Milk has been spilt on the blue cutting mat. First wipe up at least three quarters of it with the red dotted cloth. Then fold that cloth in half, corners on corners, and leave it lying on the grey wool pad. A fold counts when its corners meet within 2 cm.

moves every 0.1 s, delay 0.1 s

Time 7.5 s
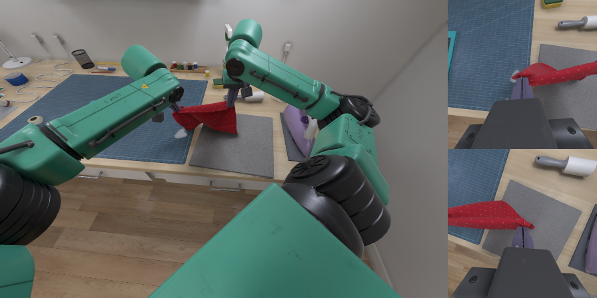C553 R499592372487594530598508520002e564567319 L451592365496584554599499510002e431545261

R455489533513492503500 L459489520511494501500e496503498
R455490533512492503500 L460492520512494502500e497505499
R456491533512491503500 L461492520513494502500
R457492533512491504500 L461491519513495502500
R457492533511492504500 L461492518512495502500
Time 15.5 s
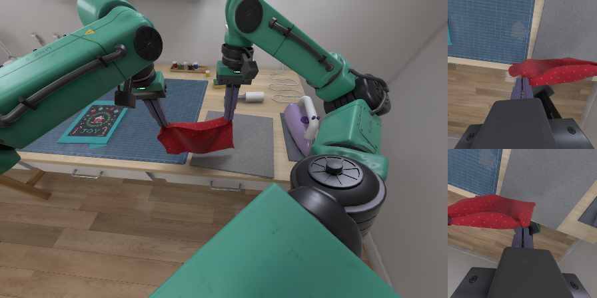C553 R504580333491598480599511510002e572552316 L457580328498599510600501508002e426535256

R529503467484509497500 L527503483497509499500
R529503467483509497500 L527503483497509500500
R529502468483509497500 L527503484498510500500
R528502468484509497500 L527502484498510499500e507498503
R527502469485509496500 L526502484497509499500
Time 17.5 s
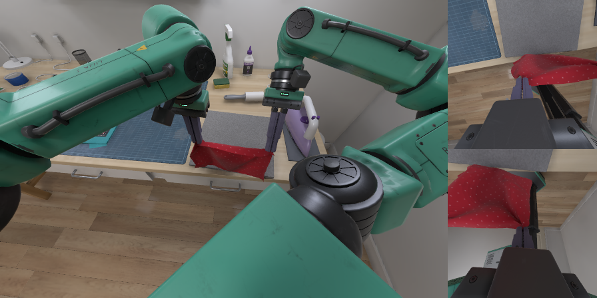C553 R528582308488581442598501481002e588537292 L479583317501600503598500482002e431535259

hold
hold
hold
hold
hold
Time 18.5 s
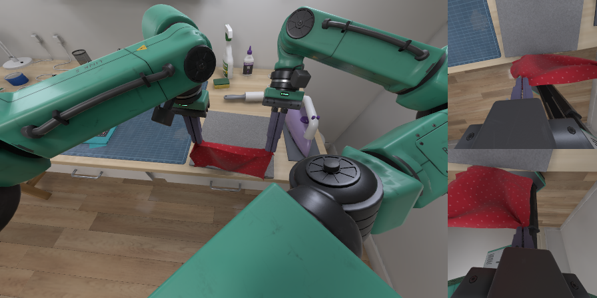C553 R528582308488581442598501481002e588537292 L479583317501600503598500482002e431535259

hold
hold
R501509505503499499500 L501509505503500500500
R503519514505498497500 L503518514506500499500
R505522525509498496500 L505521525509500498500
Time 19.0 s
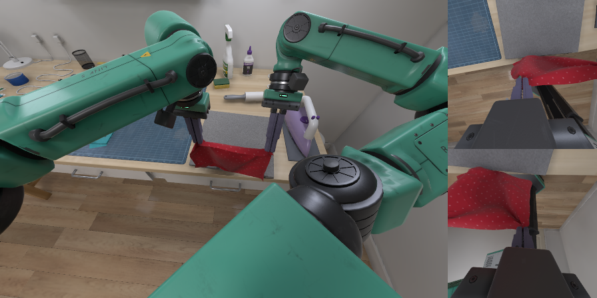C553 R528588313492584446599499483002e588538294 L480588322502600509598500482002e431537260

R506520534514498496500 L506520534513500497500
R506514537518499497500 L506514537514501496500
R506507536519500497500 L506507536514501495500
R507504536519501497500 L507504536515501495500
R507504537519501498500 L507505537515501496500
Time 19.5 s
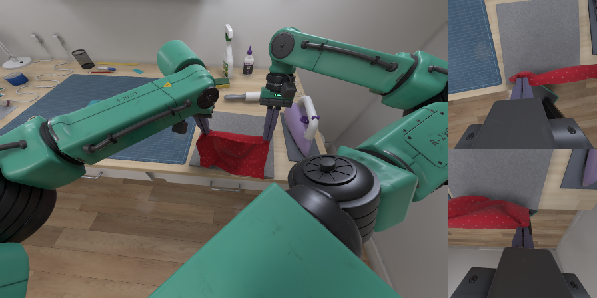C553 R532594331497596471599498484002e587538296 L484594340509595530598497480002e433543262

R507509539519501498500 L506509539516502496500e507510504
R507515539517501498500 L506514539517503495500
R506522536514501498500 L506521536517504494500
R505527533512500498500 L506528532517504493500
R505530530510500498500 L505531529517504494500
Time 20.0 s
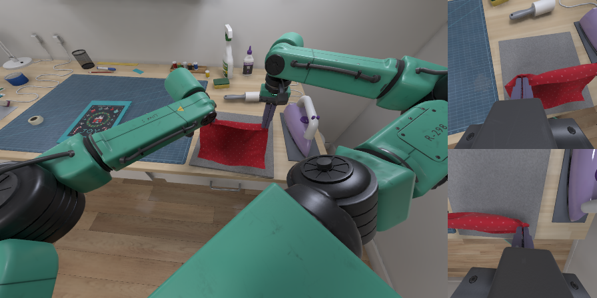C553 R535604351500600498598499482002e586539298 L487604360520581555596494473002e436553263

R504531524507500499500 L503531523515504495500
R502527503500500501500 L500526503505501499500
R498520482492500502500 L497520482494497504500
R496513470488500502500 L494514471487494506500
R495510468486500503500 L494510468485494506500e503490503
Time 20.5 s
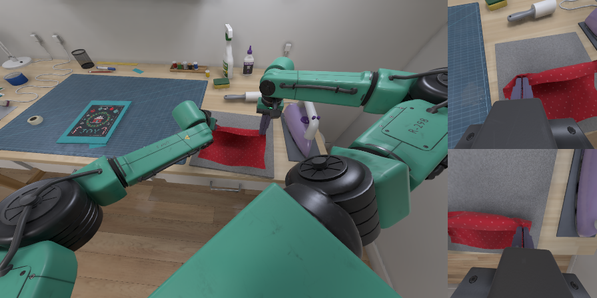C553 R535618349499599490598500483002e584540300 L487618358517582554597496476002e436560263

R496508473488500502500 L495508473487495505500e504489503
R497506481491500502500 L496506480490496504500e504494502
R498503489495500501500 L498503488494498503500
hold
hold
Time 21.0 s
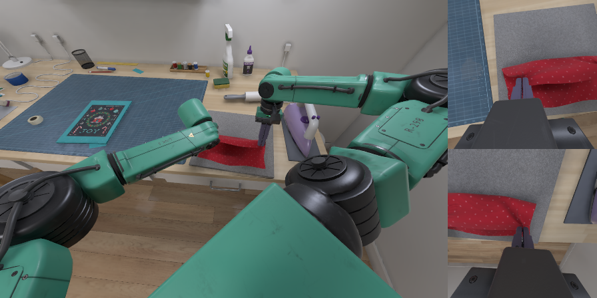C553 R534620342496598478598500483002e584541301 L485620351510589544598499480002e437557263

hold
hold
hold
R500499500
R499499500 L499500499
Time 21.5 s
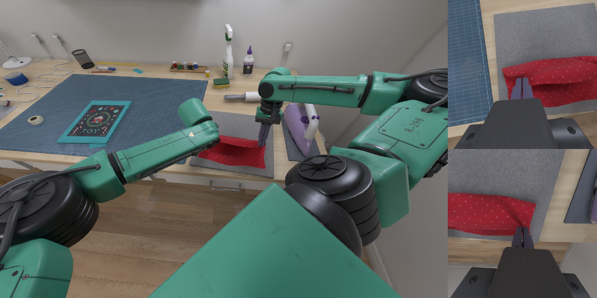C553 R534620343496598479598500483002e584541301 L485620351510589544598499480002e437557264

hold
hold
hold
hold
R498502491499501501500 L499502493498500500500
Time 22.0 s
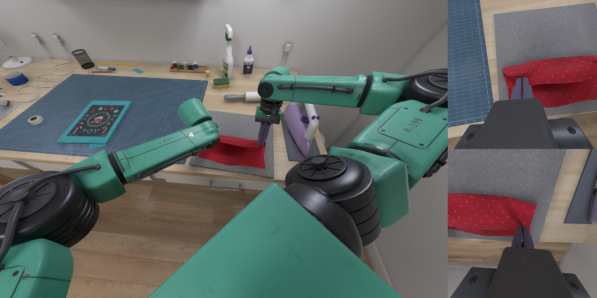C553 R534620343496598479598500483002e584541301 L485621351510589544598499480002e437557264

R496507483497501502500 L497506487496501500500
R493511475496502503500 L494510481493502500500
R491513470495503503500 L492513477492502500500
R491514471495502503500 L494515478492502500500
R492515478496502503500 L497516483493501500500
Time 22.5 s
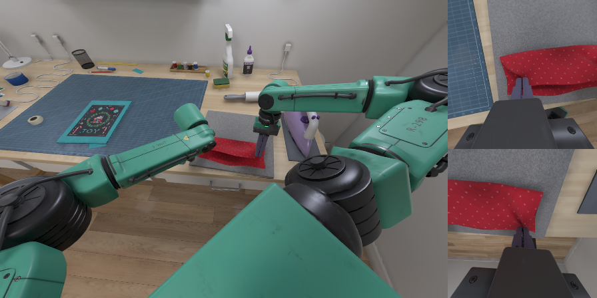C553 R530627330491595472598503479002e585540300 L482627342511594533597496478002e433559262

R494514490 L501514492
R496511500 L505511500
R497508504 L505508502499501500500
R498506503 L503506501
R501503500 L499503500
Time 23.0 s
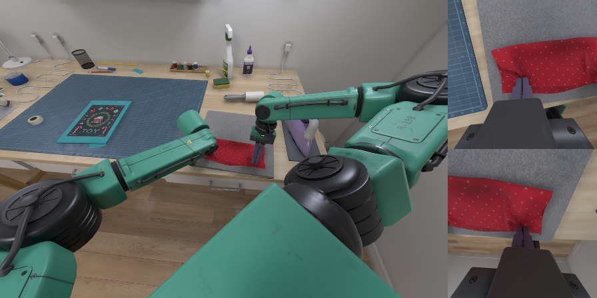C553 R528633329489595470597504478002e583542302 L484633341511595528597495477002e436562263

R505501497500500500510 L494502499501499500508
R508501496500500500508 L491501499
R508501497500500500518 L491501500500500500518
R508501497 L491502501
R508501497500500500520 L491502501500500500510
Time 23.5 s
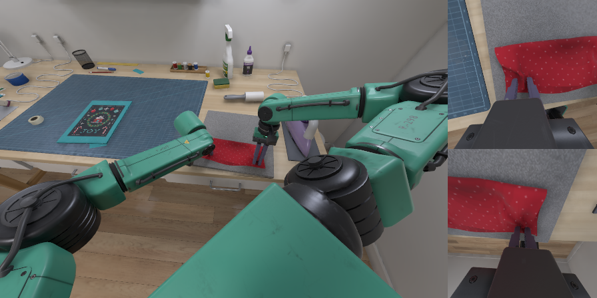C553 R531633329489595470597505478019e584540301 L481633342511595529597495477020e435562263

R507501497 L491502500
R506501497 L493502500
R504501498500500499500 L495502500
R502501498
hold
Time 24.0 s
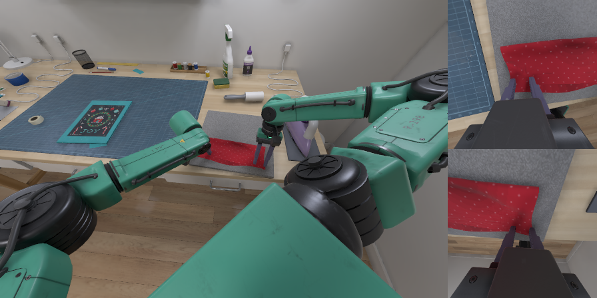C553 R533633328489595470597504478029e585539300 L478633343512595529597495477029e433562262

hold
R501494499e502501497 L498495499
R501486499500500500512e504498493 L498487499500500501512
R500474498499500500500e504496492 L499475499
R501465497498499499537 L498464498500499501537
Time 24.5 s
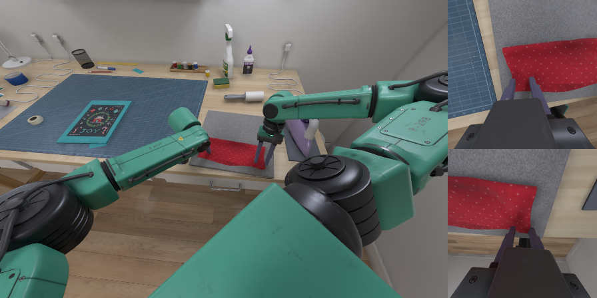C553 R534628327489595469597504478041e586538296 L478628342511595529597496477041e432559261

R503459497498499499500 L498458497501499502500e497478501
R504457497497499498513 L498457498501500502513e497477500
R503463497496499498500 L498463499501500502500e500482499
R502473498496499499500 L498473499e501486500
R501485499 L499486499e501493500
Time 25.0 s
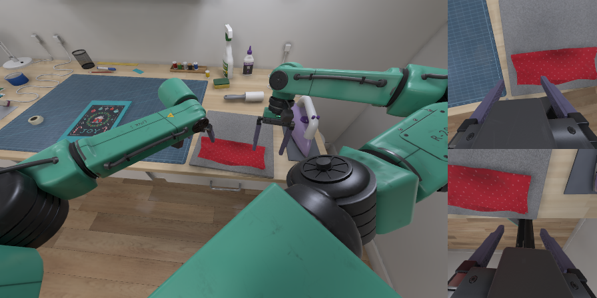C553 R535608327492593465598500479080e588536293 L476608342507595531598500478080e431549262

L500495499
R500499498
hold
hold
hold
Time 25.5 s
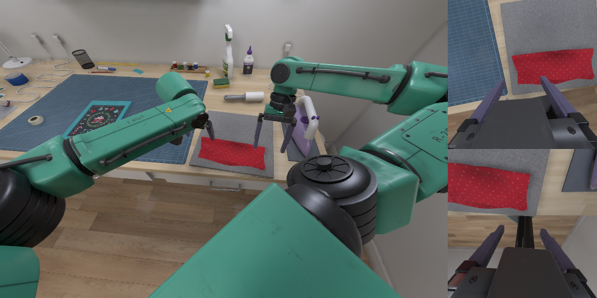C553 R536607327492593464598500480080e588536293 L477607342507595531598499478080e431548261

hold
hold
hold
hold
hold
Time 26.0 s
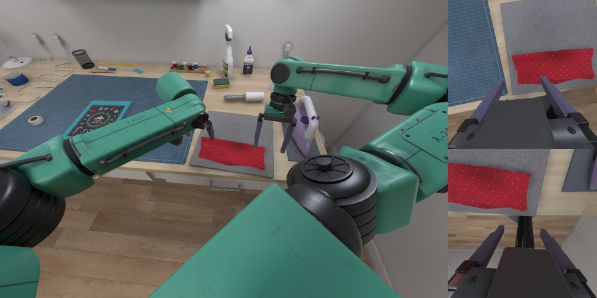C553 R536607327492593464598500480080e588536293 L477607342507595531598499478080e431548261

hold
hold
hold
hold
hold
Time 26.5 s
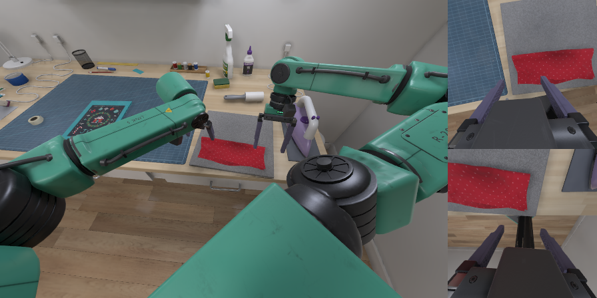C553 R536607327492593464598500480080e588536293 L477607342507595531598499478080e431548261

done
